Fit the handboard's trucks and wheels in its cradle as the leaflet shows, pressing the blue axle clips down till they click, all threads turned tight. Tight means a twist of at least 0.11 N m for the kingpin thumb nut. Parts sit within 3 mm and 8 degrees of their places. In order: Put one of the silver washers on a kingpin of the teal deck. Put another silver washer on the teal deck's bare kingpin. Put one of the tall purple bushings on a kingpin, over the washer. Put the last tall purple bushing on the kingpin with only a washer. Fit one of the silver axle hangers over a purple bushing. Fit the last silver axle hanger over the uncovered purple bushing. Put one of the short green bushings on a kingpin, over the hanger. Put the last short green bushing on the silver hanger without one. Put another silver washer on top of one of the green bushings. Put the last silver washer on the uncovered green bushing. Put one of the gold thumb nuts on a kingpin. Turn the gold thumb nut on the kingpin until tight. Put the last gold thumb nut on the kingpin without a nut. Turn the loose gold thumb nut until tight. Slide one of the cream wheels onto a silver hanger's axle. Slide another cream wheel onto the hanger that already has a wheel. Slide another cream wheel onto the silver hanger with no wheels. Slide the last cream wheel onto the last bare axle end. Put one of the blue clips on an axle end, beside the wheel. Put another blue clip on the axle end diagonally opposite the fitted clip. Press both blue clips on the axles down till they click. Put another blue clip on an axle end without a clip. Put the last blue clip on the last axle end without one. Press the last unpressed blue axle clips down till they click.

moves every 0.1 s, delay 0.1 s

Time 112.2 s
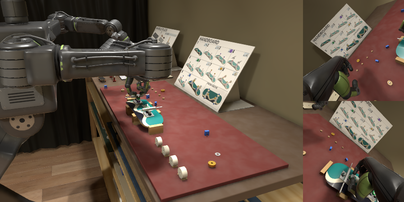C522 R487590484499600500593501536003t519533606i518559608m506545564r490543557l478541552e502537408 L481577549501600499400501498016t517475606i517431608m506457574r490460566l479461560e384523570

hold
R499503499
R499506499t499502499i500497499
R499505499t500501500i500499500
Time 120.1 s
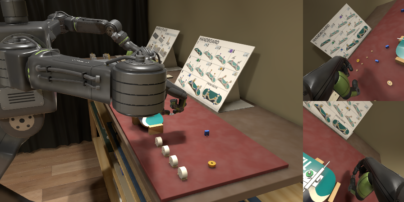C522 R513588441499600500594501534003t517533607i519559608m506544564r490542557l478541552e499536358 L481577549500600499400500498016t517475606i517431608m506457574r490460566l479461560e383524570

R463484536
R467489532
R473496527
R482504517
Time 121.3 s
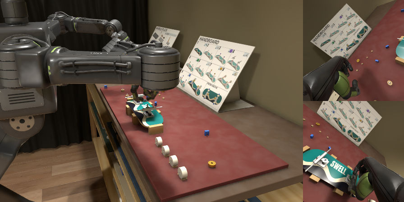C522 R495586459499600500594501534003t517533607i519559608m506544564r490542557l478541552e505535381 L481577549501600499400500498016t517475606i517431608m506457574r490460566l479461560e383524570

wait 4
R499500498
hold
hold
hold
R500499499
hold
hold
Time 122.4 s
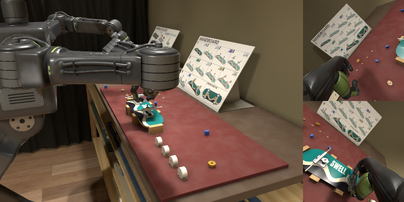C522 R495587459499600500594501534003t517533607i519559608m506544564r490542557l478541552e505535381 L481577549501600499400500498016t517475606i517431608m506457574r490460566l479461560e383524570

hold
R503502497
R506505496
R505506496
R503505497
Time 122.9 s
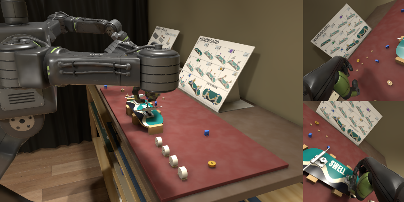C522 R497589458499600500594501534003t517533607i519559608m506544564r490542557l478541552e504536379 L481577549501600499400501498016t517475606i517431608m506457574r490460566l479461560e383524570

R501504499
R499502500
hold
R499501499
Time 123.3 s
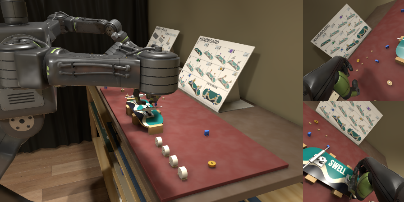C522 R497590459499600500594501534003t517533607i519559608m506544564r490542557l478541552e504537379 L481577549501600499400501498016t517475606i517431608m506457574r490460566l479461560e383524570

hold
hold
R499502499
R499505499t499503498i500497499
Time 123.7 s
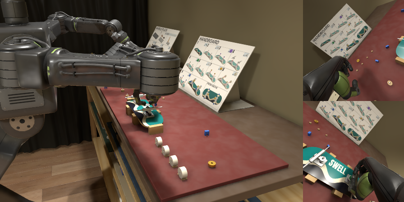C522 R497591459499600500594501534003t517533607i519559608m506544564r490542557l478541552e504538379 L481577549500600499400500498016t517475606i517431608m506457574r490460566l479461560e383524570

R500505499t500501500i500499500
Rt500499500i500501500
Rt501496500i500503499
R499499498t500495500i500504500
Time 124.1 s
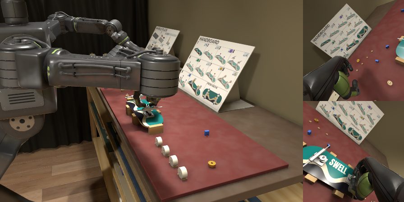C522 R497592459499600500594501534005t517532606i518560608m506544564r490542557l478541552e504539379 L481577549501600499400500498016t517475606i517431608m506457574r490460566l479461560e383524570

Rt500498500i499505500m500499504r500500502l500499502
Rm500500506r501497504
Rm500500506r500499506l500498505
R499498499t499495501i499505500m500500506r500500504
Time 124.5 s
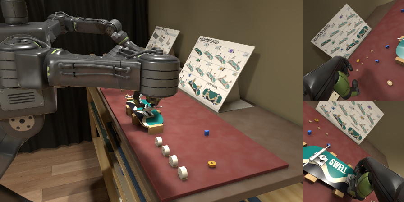C522 R497592458499600500594501534009t517530607i518564608m506544570r490540561l478540555e504539379 L481577549501600499400501498016t517475606i517431608m506457574r490460566l479461560e383524570

R500491499t500494501r500501503l500500503
R500484498t500496500r500500502l501500502
R502482495r500500502l501500502
R505486490500498500500t500500499i500501500r500500502
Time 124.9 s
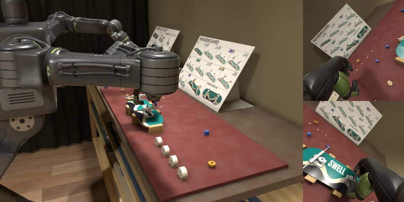C522 R498586457499600500594501534016t517524607i517569608m506543574r490541565l479539559e504536378 L481577549501600499400501498016t517475606i517431608m506457574r490460566l479461560e383524570

R512495478500496500500
R519503466500495500500e489498452
R525508457500493500500m500500501e481499441
R527508453501492500500
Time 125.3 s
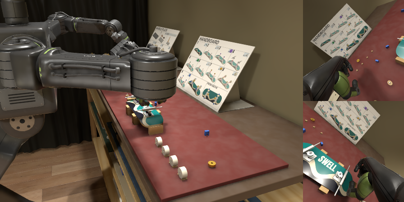C522 R505587445499600499591501541017t517524606i517570608m506543574r490541566l479539559e500535359 L481577549501600499400500498016t517475606i517431608m506457574r490460566l479461560e383524570

R528509451501492500500
R529509451500492500500
R529509451500492500500
R528509453500493500500e466497461
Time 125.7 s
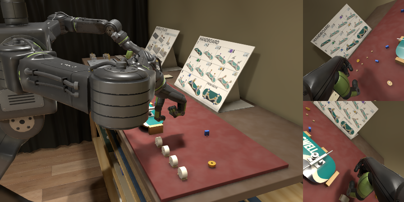C522 R518592425498600500585502552017t517524606i517570608m506543575r490541566l479539559e485537336 L481576549501600499400501498016t517475606i517431608m506457574r490460566l479461560e383524570

R528509452500493499500
R529509452500492499500
R528510452500492500500
R528509452500492500500
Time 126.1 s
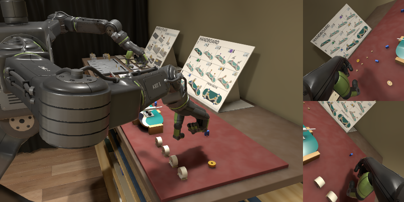C522 R531596404498600500579502561017t517524606i517570608m506543575r490541566l479539559e473536325 L481577549500600499400500498016t517475606i517431608m506457574r490460566l479461560e384524570

R524507458500493500500
R520506466500494499500
R512508480500496499500
R505510490
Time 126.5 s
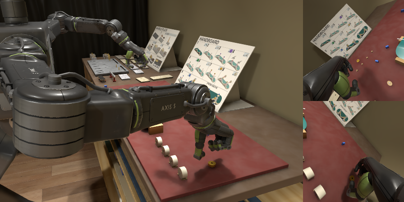C522 R540601389498600500573501568017t517524606i517570608m506543575r490541566l479539559e469537322 L481576549500600499400500498016t517475606i517431608m506457574r490460566l479461560e384523570

R501506496
hold
R499499500
hold
hold
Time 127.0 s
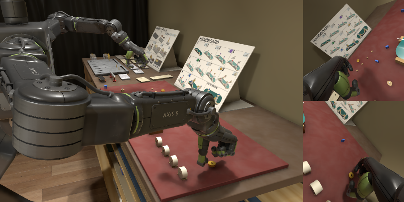C522 R540602389499600500573501568017t517524606i517570608m506543575r490541566l479539559e469537322 L481576549500600499400500498016t517475606i517431608m506457574r490460566l479461560e384523570

hold
R499499501
hold
R498499501
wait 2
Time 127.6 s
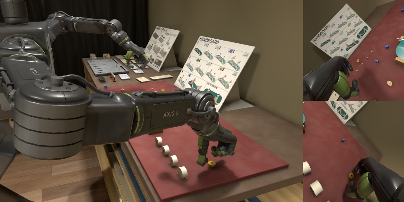C522 R540602389499600500573501568017t517524606i517570608m506543575r490541566l479539559e469537322 L481576549500600499400500498016t517475606i517431608m506457574r490460566l479461560e384523570

hold
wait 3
R502504502
R505510504
R504513503
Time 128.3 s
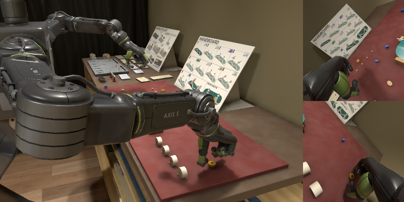C522 R541605390498600500573501568017t517524606i517570608m506543575r490541566l479539559e471538323 L481576549500600499400500498016t517475606i517431608m506457574r490460566l479461560e384523570

R502511501t500505500i500495500
R500507500
R499503500i501495500
Ri501495500
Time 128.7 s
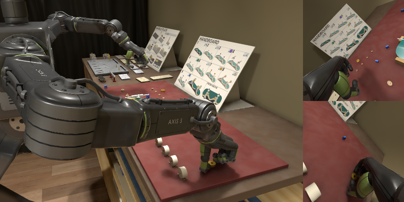C522 R542608390499600500573501568010t517529606i518565608m506543575r490541566l479539559e472539324 L481576549500600499400500498016t517475606i517431608m506457574r490460566l479461560e384524570

Rt500501500i500495500
Rt500502500i500495500
Rt500499500i500499500
Rt501501498i501498498m500500499r500500499l500500499
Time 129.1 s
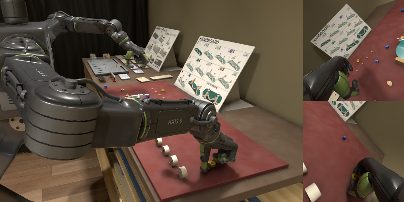C522 R542608390499600500573501568008t517529607i518562608m506543575r490541566l479539559e472539324 L481576549501600499400500498016t517475606i517431608m506457574r490460566l479461560e384524570

Rt501504498i501496497m500500497r500500497l500500497
Rt501506498i501495497l501500497
Ri500494498m500500497r500500497
R499495500t500505498i501494498m500500497r500500497l501501498 L501500499500498500500
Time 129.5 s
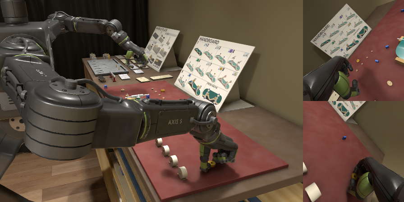C522 R542608390499600500573501568006t518531606i518561607m506543571r490541562l479539556e472539324 L481576549500600499400500498016t517475606i517431608m506457574r490460566l479461560e384524570

R499490500m500500497l500500498 L505503499500495500500
R498486502500498500500m500500497r500500497l500500498 L512508498500489500500
R496485504500494500500i501493497m500500497l500500498 L519513498500480500500
R492486511500488500500m500500497r500501497l500501498 L525518498500475500500
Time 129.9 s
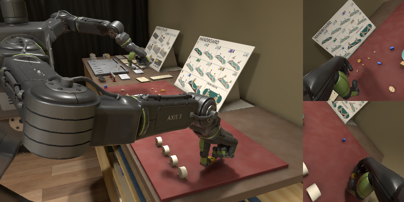C522 R541603391499600500571501571005t518532606i518561608m506543567r490540560l479539554e471538324 L486580548500600499402500481016t517475606i517431608m506457574r490460566l479461560e391522569

R486489519500480500500 L528519497500473500500e545492493
R482491527500473500500m500500497r500501498l500501498 L528519497500472500500e549492489
R480491530500470500500e514498510 L528519497501471500500e552495485
R479490531500469500500e516498513 L528519497501471499500e552501482
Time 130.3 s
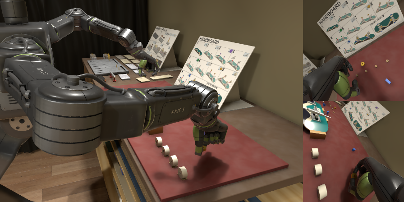C522 R534600402499600499541501591005t518532606i518561608m506543564r490541557l479541552e475537326 L499589547499600499418499443016t517475606i517431608m506457574r490460566l479461560e412519565

R479490531500469500500m500501499r499501499l500501499e518500515 L528519497500472499500e550505479
R478491531501469501500e520501518 L525517498500474499500
R479490531501469501500 L521515498500478500500
R479490531500469500500 L514513498500485500500
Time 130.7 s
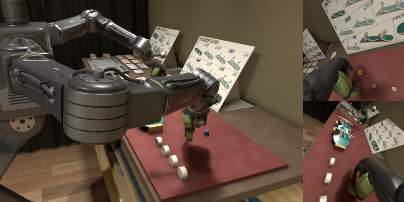C522 R525595417499600500490500599006t518532606i518561608m506544563r490542556l478542551e483537334 L511598546499600499447499415016t517475606i517431608m506457574r490460566l479461560e431522556

R479490531500468500500 L507512499500492499500
R479490531500468500500 L502508500500496499500
R478490532500469500500 L500503500
R478490532500469500500
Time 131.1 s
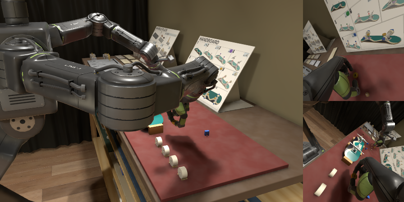C522 R516592430499600499445500584006t518532606i518561608m506544563r490542556l478542551e493539346 L512601546500600499452499412016t517475606i517431608m506457574r490460566l479461560e435524554

R479490532500468500500e522499541 L498499500
R480491532500469500500e520495543
R480491532500470500500
R479491531500469500500
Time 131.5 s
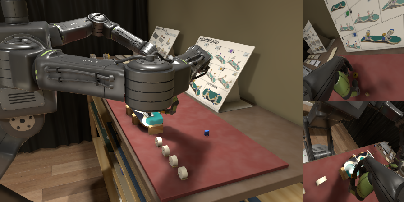C522 R508588442499600499416499555006t518532606i518561608m506544563r490542556l478542551e501537364 L512601546500600499452499412016t517475606i517431608m506457574r490460566l479461560e435524554

R479490531500469500500
R480491529500471500500
R482492526500475500500e505495544
R487496518500481500500
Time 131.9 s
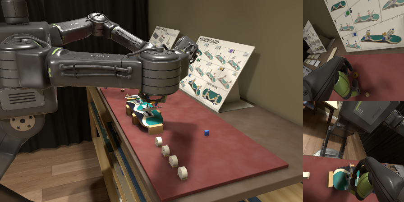C522 R500585455499600500401499515006t518532606i518561608m506544563r490542556l478542551e505536384 L512601546500600499452499412016t517475606i517431608m506457574r490460566l479461560e435524554

R492502510500489500500
R496505504500495500500
hold
hold
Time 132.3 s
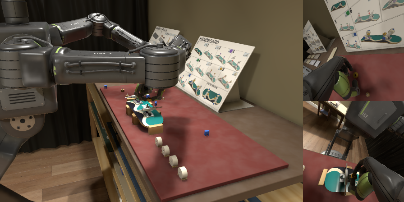C522 R498586458499600499400499504006t518532606i518561608m506544563r490542556l478542551e505537390 L512601546500600499452499412016t517475606i517431608m506457574r490460566l479461560e435524554

hold
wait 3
R499500498
hold
R499499498
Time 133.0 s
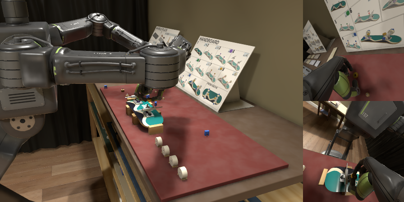C522 R498586458499600499400499504006t518532606i518561608m506544563r490542556l478542551e505537390 L512601546500600499452499412016t517475606i517431608m506457574r490460566l479461560e435524554

hold
hold
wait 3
R497503501
R495506502
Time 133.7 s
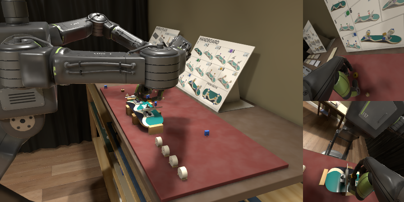C522 R498587458499600499400499504006t518532606i518561608m506544563r490542556l478542551e505537390 L512601546500600499452499412016t517475606i517431608m506457574r490460566l479461560e435524554

R495506502
R497504502
R498503500
R500502499
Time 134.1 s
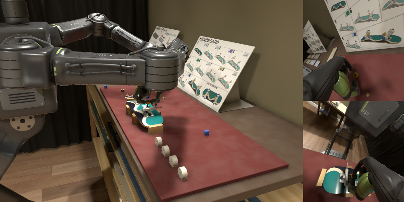C522 R496589459499600499400499504005t518532606i518561608m506544563r490542556l478542551e505539391 L512601546500600499452499412016t517475606i517431608m506457574r490460566l479461560e435524554

R500501498
hold
hold
hold
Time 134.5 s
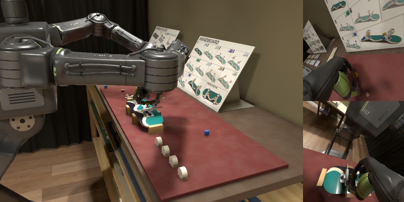C522 R496590459499600499400499504005t518532606i518561608m506544563r490542556l478542551e505539390 L512601546500600499452499412016t517475606i517431608m506457574r490460566l479461560e435524554

hold
R500501499t499503499m500501500r500501499
R500502499
R500502499
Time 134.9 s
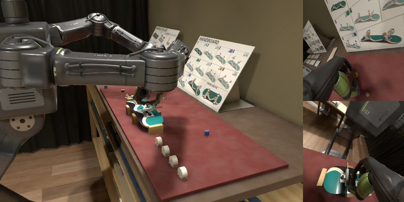C522 R496590459499600499400499504006t517532606i518561608m506545563r490543556l478542551e505539390 L512601546500600499452499412016t517475606i517431608m506457574r490460566l479461560e435524554

hold
hold
hold
R500499499500511500500t500504498i501492496
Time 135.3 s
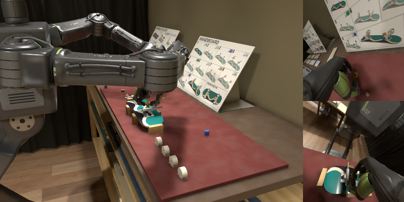C522 R496590459499600499400499504006t517532606i518561608m506545563r490543556l478542551e505539390 L512601546500600499452499412016t517475606i517431608m506457574r490460566l479461560e435524554

R500500499500525500500e500498479
R500499498500540500500
R500498498500551500500
R500499498500555500500e492494453
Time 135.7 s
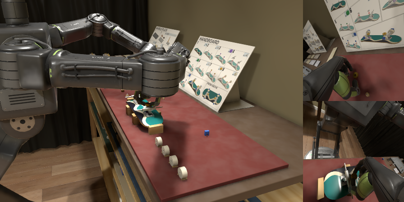C522 R497591459499600498416500555006t516532606i518561607m506545563r490543556l478542551e504539376 L512601546500600499452499412016t517475606i517431608m506457574r490460566l479461560e434524554

R500499498501554500500
R500498499501548500500e491480467 Le502501499
R499498499501541500500
R499498499501538500500
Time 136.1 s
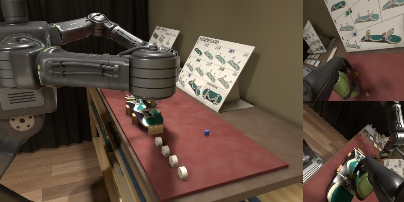C522 R497591458499600499472501596006t516532606i518561607m506545563r490543556l478542551e501532363 L512601546500600499452499412016t517475606i517431608m506457574r490460566l479461560e435524554

R499498499501536500500
R499498499500535500500e498483499
R498499499500534500500
R498499499500535500500
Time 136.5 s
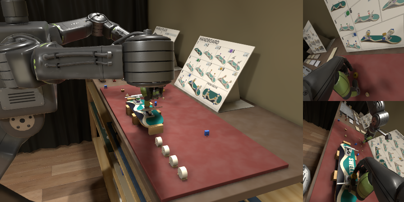C522 R497591458499600499523501597006t516532606i518561607m506545563r490543556l478542551e499526361 L512601546500600499452499412016t517475606i517431608m506457574r490460566l479461560e435524554

R498499499500539500500
R498498499500543500500e508502523
R498499499500549499500
R498499500499554499500t502505497e512501551
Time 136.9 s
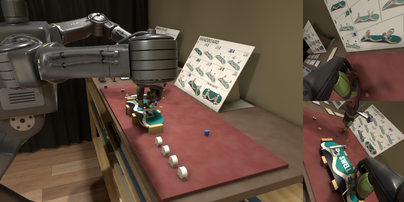C522 R497591458499600500583501556006t516532606i518561607m506545563r490543556l478542551e502527370 L512601546500600499452499412016t517475606i517431608m506457574r490460566l479461560e435524554

R498498500499557500500
R498498500499556500500e504500561
R498499500499556500500e498482560
R498499500498558500500e492471559
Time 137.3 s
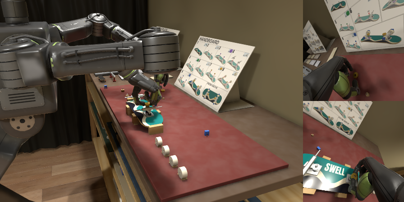C522 R496591459499600501597501477006t517532606i518561607m506545563r490543556l478542551e504525394 L512601546500600499452499412016t517475606i517431608m506457574r490460566l479461560e435524554

R499498500498558500500e488472551
R499498500498556500500e485474544
R499498499499548500500e486479533
R499498500499537500500t501504498i501494497e490486521
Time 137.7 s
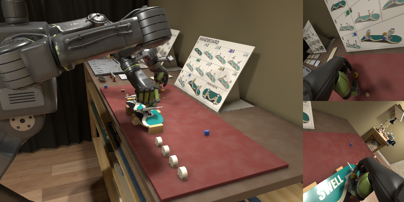C522 R496591459500600500556500417006t517532606i518561607m506545563r490543556l478542551e499514412 L512601547500600499452499412016t517475606i517431608m506457574r490460566l479461560e435524554

R499498500500520501500t500502499i500497499
R499498499500506501500t500499500i500501500
R498498499500492501500t500497500i500502500
R498497498500480500500t501496501i500503500e499491495
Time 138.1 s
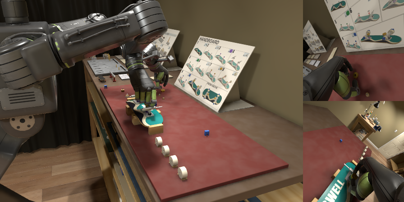C522 R496590459500600500551500414008t516530607i518563608m506545563r490543556l478542551e497513414 L512601546500600499452499412016t517475606i517431608m506457574r490460566l479461560e435524554

R499497498500465500500t500497500i500502499
R499498497500452500500t500499499
R500499497500446500500t500500499m500500501r500499501l500500501e503487470
R500499497500444500500m500499505r500498504l500499504
